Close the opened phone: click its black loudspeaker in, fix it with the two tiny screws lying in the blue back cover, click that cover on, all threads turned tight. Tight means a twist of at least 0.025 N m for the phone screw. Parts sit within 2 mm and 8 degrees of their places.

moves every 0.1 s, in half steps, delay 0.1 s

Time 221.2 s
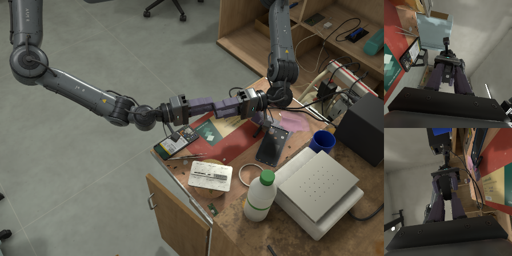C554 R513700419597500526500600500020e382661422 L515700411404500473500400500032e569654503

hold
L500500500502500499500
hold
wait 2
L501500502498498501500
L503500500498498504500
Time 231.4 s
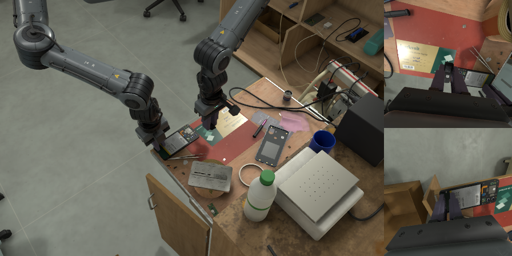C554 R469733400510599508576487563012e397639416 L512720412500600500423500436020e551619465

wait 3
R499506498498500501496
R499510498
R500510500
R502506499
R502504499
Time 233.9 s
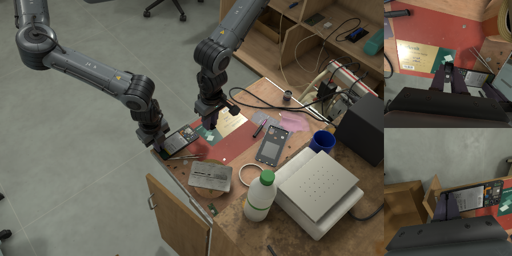C554 R469735400509599507576488564007e398640416 L512720413500600500423500436020e551619465

hold
hold
hold
R500502500
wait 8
R501502502
hold
hold
hold
hold
hold
hold
hold
R500502500500500500503
R500502500500500500503
R500502500500500500503
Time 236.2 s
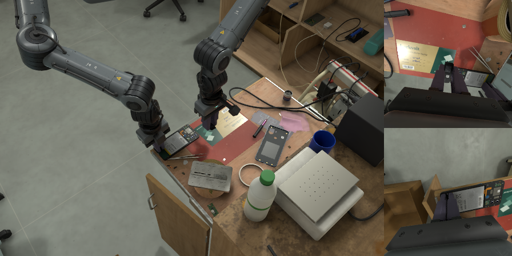C554 R469736400509599507576488564007e398640417 L512720412500600500423500436020e551619465

R501502502500500500497
hold
hold
hold
hold
hold
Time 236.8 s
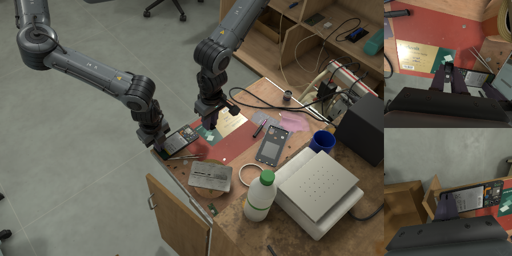C554 R469736400509599507576489564003e398640417 L512720412500600500423500436020e551619465

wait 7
R500500500
hold
R501500502
R501498502
hold
R502498499
R502496499
hold
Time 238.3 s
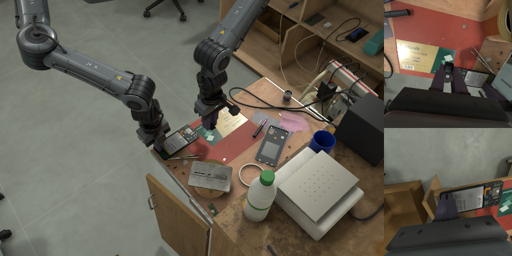C554 R469735401509599507576489564003e398640417 L512720413500600500423500436020e551619465

R500496500
hold
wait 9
R499498498
hold
hold
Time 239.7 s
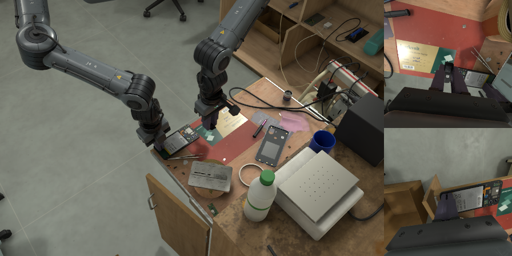C554 R469735400509599507576488564003e398640416 L512720413500600500423500436020e551619465

hold
R500502500
R500504500
hold
R500502500
R500502500498500501500e503492500
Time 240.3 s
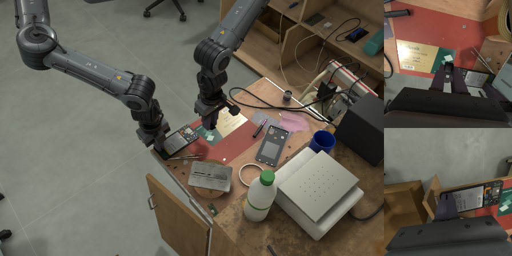C554 R469735400509599507576489564003e398640417 L512720413500600500423500436020e551619465

R500500500497500503500
R500498500497500503500
R500500500498500504500
R500500500498500504500
R500500500497500503500
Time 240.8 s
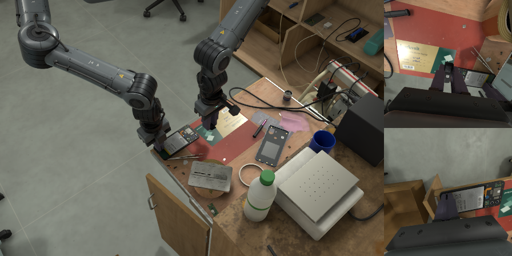C554 R469735400507600505576492564003e400639417 L512720413500600500423500436020e551619465

R500500500497500503500
hold
R500500500498500501500
hold
hold
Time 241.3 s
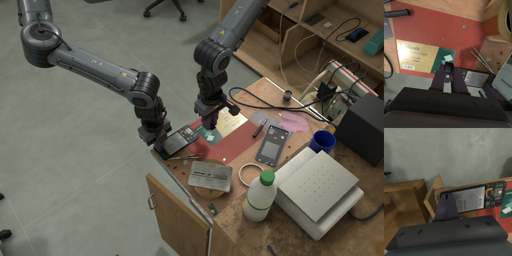C554 R469735400505600503577495564003e401638417 L512720413500600500423500436020e551619465

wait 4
R500500500498500501500
R500500500498500504500
hold
R500500500497500503500
R500500500497500503500
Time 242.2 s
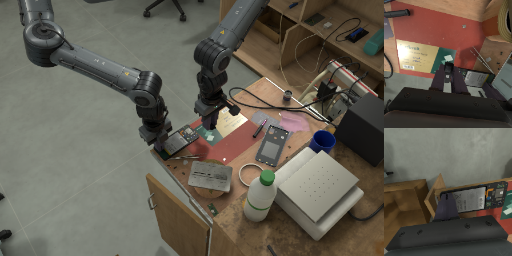C554 R469735400503600502577497564003e402638417 L512720413500600500423500436020e551619465

R500500500497500503500
R500500500497500503500
hold
R500500500500500503500
hold
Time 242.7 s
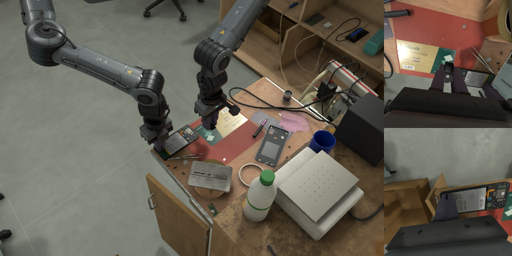C554 R469735400500600499577500564003e404638418 L512720412500600500423500436020e551619465

hold
hold
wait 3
R500500500499500498506
hold
hold
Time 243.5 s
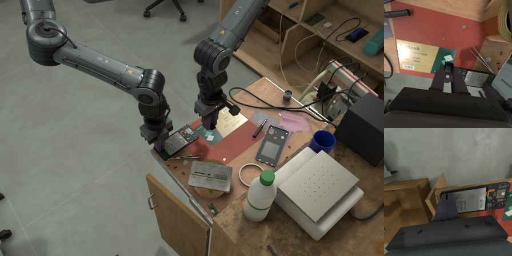C554 R469735400500600499577501564003e404638418 L512720413500600500423500436020e551619465

hold
hold
hold
hold
hold
R500496500
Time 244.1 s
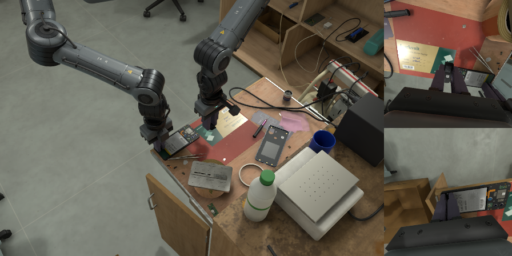C554 R469735400500600499577501564007e404638418 L512720413500600500423500436020e551619465

R500490500
R500486500
R500484500
R500488500
R500494500
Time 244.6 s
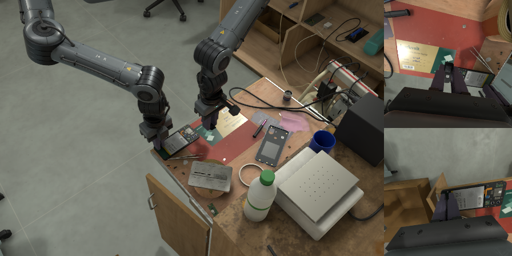C554 R469732400500600499577501564007e403636417 L512720413500600500423500436020e551619465

hold
hold
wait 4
R500484500 L528516484
R500466500 L555532469500502500500
R502460499e495468494 L564538461
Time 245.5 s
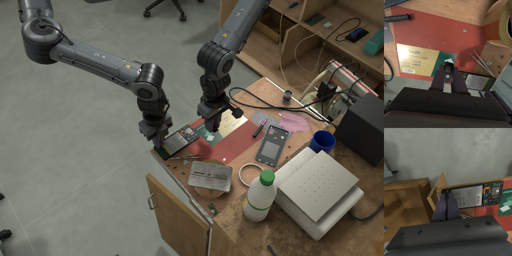C554 R469729401500600499577501564007e403635417 L516723410500600500423500436020e551619465

R502462499500494500500e500464494 L563536463500502500500
R500478500501456502500 L558536466
R500494500501416502500 L549534471500502500500
R500500500500400500500 L528530484
R498500501500398500500e509470498 L510526494
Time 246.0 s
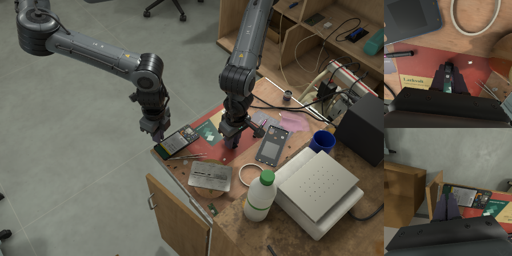C554 R469723400500600499543501590007e403627416 L531733401500600501422500437020e548626463

R500500500501396502500 L502520499
R501500502501396502500 L500512500
R500500500500396500500
R500498500500396500500e511464504
R500500500500398500500
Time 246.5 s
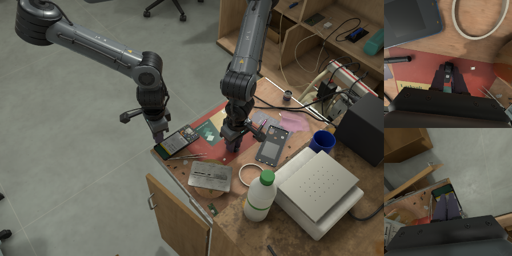C554 R469723400500600500447500585007e405620417 L532737401500600500422500437020e547628462

R500500500500404500500
R500500500500440500500
hold
hold
hold
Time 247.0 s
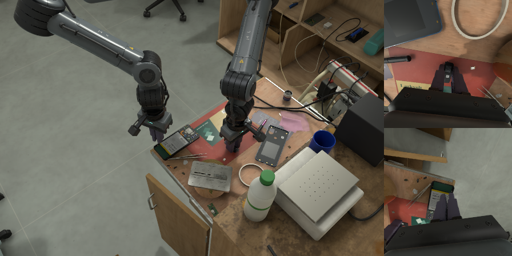C554 R469723400500600500410500543007e408614418 L532737401500600500422500437020e547628462

L500500500500500500510
hold
hold
hold
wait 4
R507492499495486497519 L502478499500498500500
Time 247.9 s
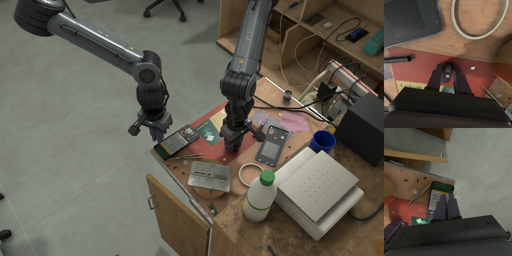C554 R469723400500600500410500543007e408614418 L532737401500600500422500437030e547628462

R514484501491472492500 L504460502500494500497
R517480501488468489500 L511464507500484500500
R517480501488466489500 L514478514500474500500
R517480501489466491500 L517486517500468500500
R517480501489468491500e491472502 L520490517500466500497e518492519
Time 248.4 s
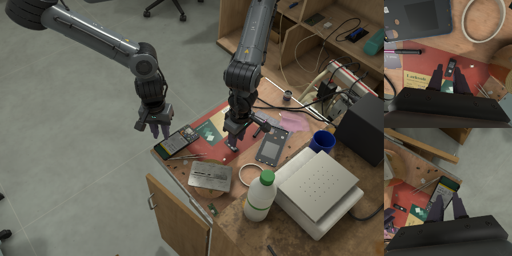C554 R473719401509599491402510517026e405609417 L534729403500600500432500426027e551625465

R518480503489468491500 L520490517500464500500
R518480503489468491500 L520488517500464500500
R515480503489468491500 L521490519500464500500
R515480503488468489500 L520492517500464500500
R517480501488468489500 L520492517500464500500
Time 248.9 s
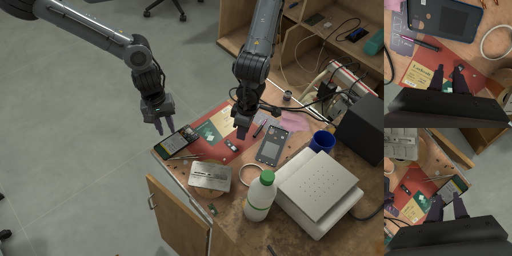C554 R477713401521597486403519485026e402603418 L540726408500600499462500408024e557624471

R518480503489468491500 L520490517500464500497
R518482506489468491500 L520490517500466500500
R517480504489468491500 L520490517500464500500
R515480503489468491500e478504493 L520494517500464500500
R518482503489468491500 L520496517500466500500
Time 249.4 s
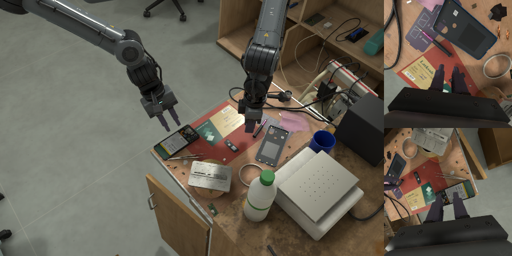C554 R482707402535592484415524453026e398598417 L545724412500600499496499400021e562624477

R517482504489468491500 L520498517500464500500
R518480506488468489500e479504494 L520500517501464502500
R517484504488468489500e474514491 L520502517501464502500
R515486506489468491500e478512493 L520502517500464500500
R518484506489468491500e485500497 L521504519500464500500
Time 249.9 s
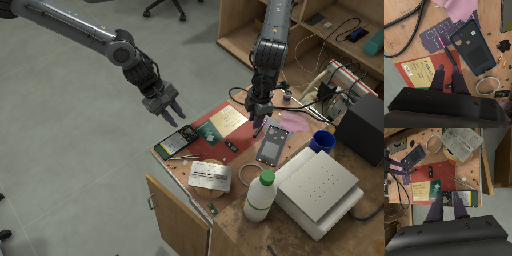C554 R487703403548587487436524427026e392600415 L551724417500600500531500405021e566625482

R519484507489468491500e492496499 L521504516500464500500
R515484506489468491500e492496499 L521502516500466500500
R514484504489468491500e492496499 L520502517500466500500
R515486506489468491500e492498499 L518504519500464500500
R516484507488468489500 L518504519500464500500
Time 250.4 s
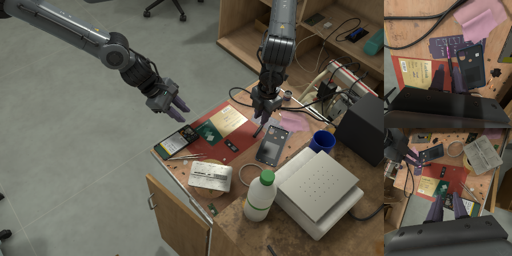C554 R492698405558581495464520409026e389599415 L557724422500600500561500421021e569627488

R516484507488468489500e489508496 L520504517500464500500
R516486507489468491500e488514495 L519506516500466500500
R515486508489468491500e492510496 L515516511500476500500
R514484507489468491500 L508526506500488500500
R514486507489468491500 L503520503500494500500
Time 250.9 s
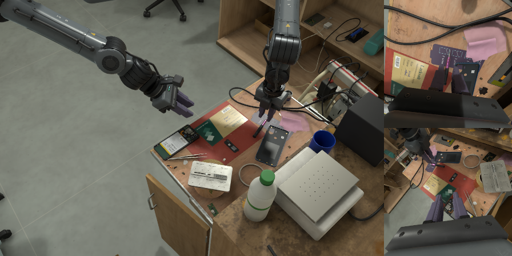C554 R496694407565575506496511401026e387601414 L562727426500600500581500442021e571628493

R514486507489468491500
R515486508489466491500
R514486507491470492500
R508492504495482494500
hold
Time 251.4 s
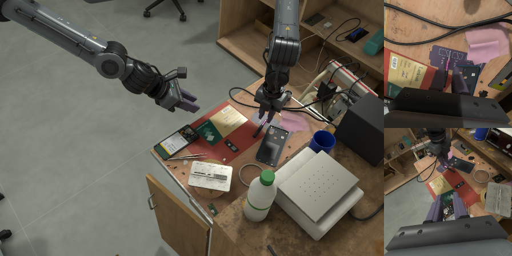C554 R500690409568571518526500403026e389601415 L562729426500600500582500443021e571630493

hold
R500500500
hold
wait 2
L500510500502500499496
L500520500
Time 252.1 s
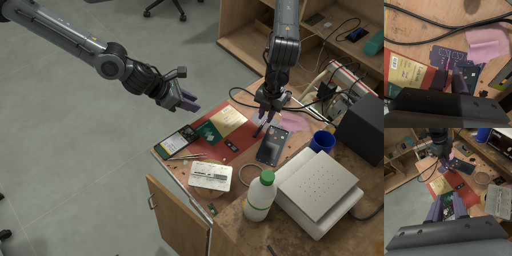C554 R500690409568571519527500404026e389601415 L562729426500600500582499443021e571630493

L499524498501500502500
L500524500
L501522502e496502493
L500518500
hold
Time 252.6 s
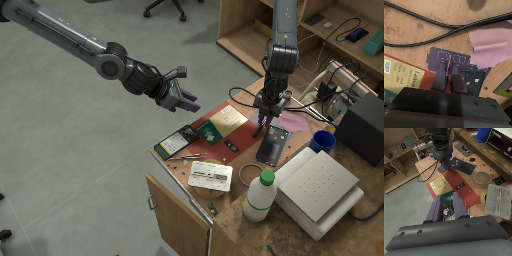C554 R500690409568571519527500404026e389601415 L562736426500600501582501443017e570632490

L500504500
L501500502500498500494
hold
hold
L499500498500500500496
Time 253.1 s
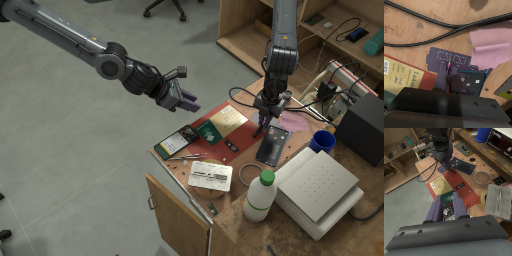C554 R500690409568571519527500404026e389601415 L562736426500600501583500444011e570632490

hold
L500500500500500500497
hold
hold
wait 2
R501502502 L500476500
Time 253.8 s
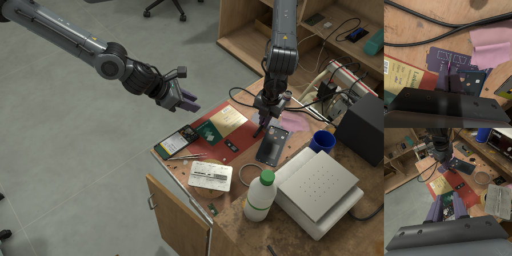C554 R500690409568571519527500404026e389601415 L562736426500600501583500444008e569632490

R503502500 L499450498500502500500
R503502500 L493446495497504503500
R503502500 L482456494494508508500
R501504502 L467466492490514513500
R503502503 L456474485489520518500
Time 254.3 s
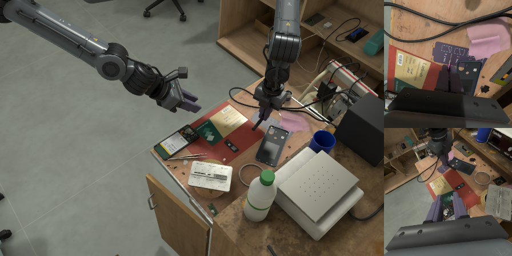C554 R501691409568571519527500404026e389602415 L559725425496600497580502439008e572628493

R503502500 L449478483486522520500
R503502497 L446480483484524521500
R503502500 L447482484485524523500
R503502503 L445482484485524523500
R503502500 L445480484484524521500
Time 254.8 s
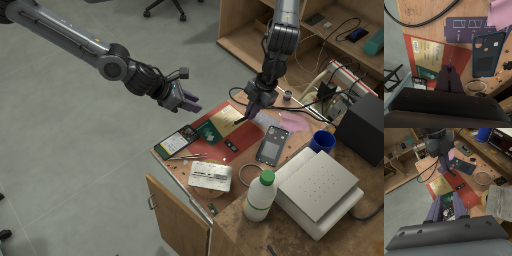C554 R501691409568571519527500404026e390602415 L544719421474596487563507423008e574628498

R503504500 L445480484484522521500e502498509
L445480484484522524500
R503502500 L447478484484524524500
R503502500 L447480484484524521500
R503502500 L446478486484524521500
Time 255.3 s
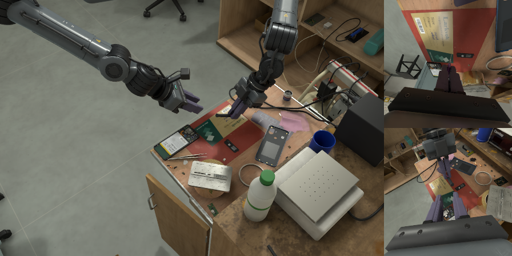C554 R502692410568571519527500404026e391603415 L529713416451585482543505410008e574629500

R501502502 L444478487485524523500
R501504502 L450480487486522520500
L469486492490512513500
L492496499497504505500
hold
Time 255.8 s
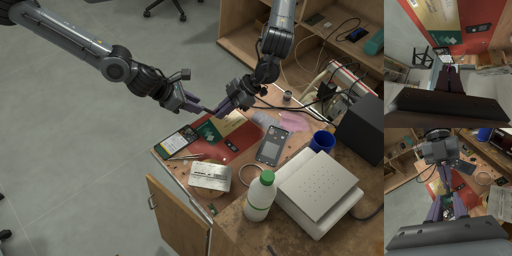C554 R503693410568571519527500404026e391604415 L517709414435574482526500403008e573631497

hold
hold
R515514506
R529530509
R536534511
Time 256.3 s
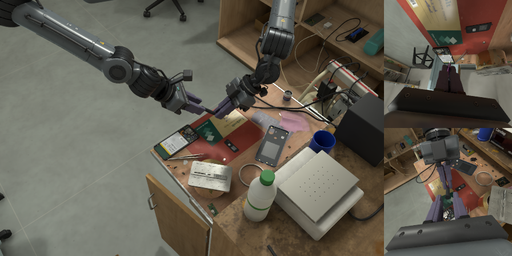C554 R505695410568571519527500404026e393605415 L517709414435574483526500403008e573631497

R535534510
R533534508
R531532508 L499500498
R519518507
hold
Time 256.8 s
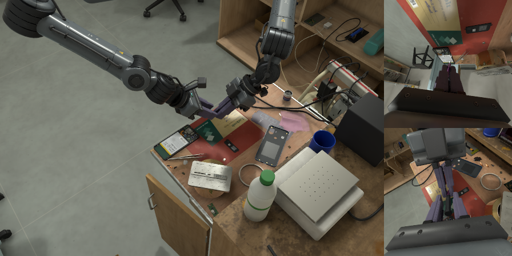C554 R514704413568571519527500404026e402613416 L517709414435574483526500403008e573631497

R499500498
R499500498500500500474
hold
hold
hold
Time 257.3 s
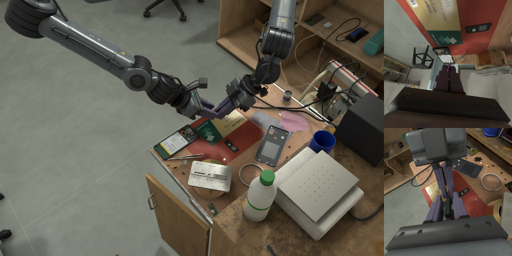C554 R514704413568571519527500404026e403614416 L517709414435574483526500403008e573631497

hold
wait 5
L502500499500500500516
hold
hold
hold
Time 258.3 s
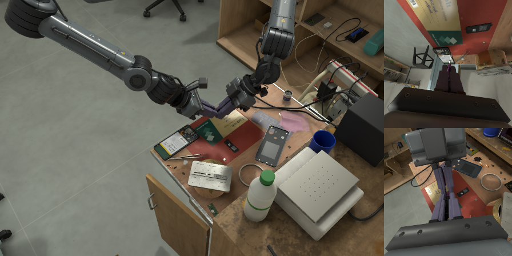C554 R514704413568571519526500404011e403614416 L517709414435574483526500403008e573631497

hold
hold
hold
hold
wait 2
L518478506
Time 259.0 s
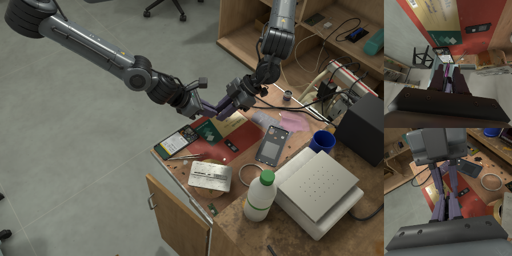C554 R514704413568571519527500404011e403614416 L517709414435574483526500403024e573631497

R496500498500500503500 L535458510
R472506492495504512500e490486498 L533464508
R446514486489506525500e486470499 L515482506500498500494
R429514481487506532500 L478506495502492499500
R428514483489506533500e495464504 L447526487503484495500
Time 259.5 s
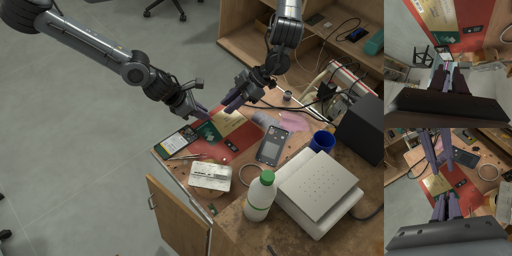C554 R506706411559579513524498403011e401611416 L523702415436574481528500404024e575628501

R429514484489504533500e497474503 L425540482504478492494e493518482
R429516484490502535500 L412544480504474492500e487524472
R428514483491500536500 L408546481504472492496e480530462
R429512484493500535500e511486507 L409546480504472492500
R430512486493498535500e510494505 L415546480504472492497
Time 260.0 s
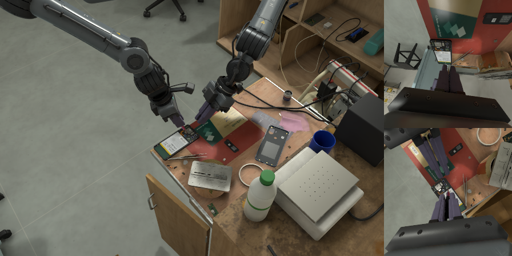C554 R486710406531595504522496403011e402602418 L500713410447580471548501412007e571634495

R429512484494496534500e516496507 L422548482502476493500
R432510484496496535500e519500507 L440548485502482496500
R437510488497502534500e523500509 L459546485502488496500
R464508494500540521500e513510502 L474546488
R489506499501582507500e496524493 L484542490
